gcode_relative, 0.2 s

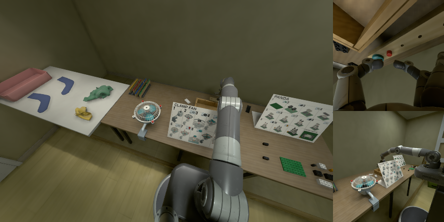R 910 -134 53, 33 -33 -88, 71 70 0, 24, tips 0 -25 158, 30 125 157, 0 22 160, -30 124 157. Base. Camera 11 181 851, 58 20 -79, 32 -95 0

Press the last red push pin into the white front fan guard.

G91 G1 X0.3 Y0.3 Z-3.3 A0.0 B0.0 C0.0 S23.8
